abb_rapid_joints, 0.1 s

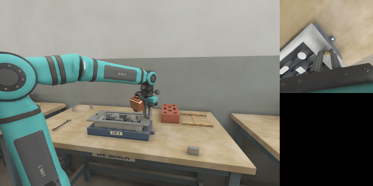R joints 30 -12 112 0 80 171, 463 -234 105, 0 0 -100, -35 -94 0, 22. Camera -264 -402 408, 94 27 -21, 28 -96 -1
MoveAbsJ [30.1,-12.4,112.4,-0.1,80.1,170.6], vmax, fine, tool0;
g_MoveTo 22.1;

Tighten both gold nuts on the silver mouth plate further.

MoveAbsJ [30.1,-12.4,112.3,-0.1,80.2,168.1], vmax, fine, tool0;
g_MoveTo 28.1;
